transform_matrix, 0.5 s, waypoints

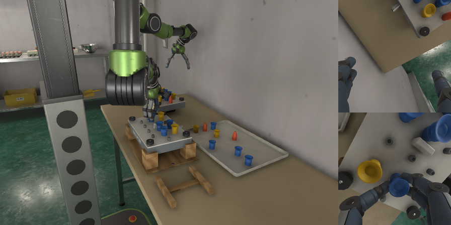R 242 12 121, -11 -7 -99, -81 -58 13, 12, tips 0 -12 142, 12 18 146, -12 16 146. L 647 449 240, 0 0 -100, -77 64 1, 126, tips 0 75 145, 12 -74 147, -12 -74 147. Base. Camera -156 -851 535, 46 80 -38, 87 -49 1
right matrix: 0.581 -0.806 -0.109 0.242 -0.814 -0.577 -0.073 0.012 -0.004 0.131 -0.991 0.121; gripper: 0.012; thumb: 0.000 -0.012 0.142; index: 0.012 0.018 0.146; middle: -0.012 0.016 0.146
left matrix: -0.642 -0.767 -0.003 0.647 -0.767 0.642 0.005 0.449 -0.002 0.005 -1.000 0.240; gripper: 0.126; thumb: 0.000 0.075 0.145; index: 0.012 -0.074 0.147; middle: -0.012 -0.074 0.147
base: 0.000 0.000 0.000

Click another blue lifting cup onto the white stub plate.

right matrix: 0.581 -0.807 -0.104 0.242 -0.814 -0.577 -0.071 0.012 -0.003 0.126 -0.992 0.124; gripper: 0.000; thumb: 0.000 0.021 0.120; index: 0.012 -0.016 0.130; middle: -0.012 -0.014 0.131
left matrix: -0.642 -0.767 -0.003 0.647 -0.767 0.642 0.005 0.450 -0.002 0.006 -1.000 0.240
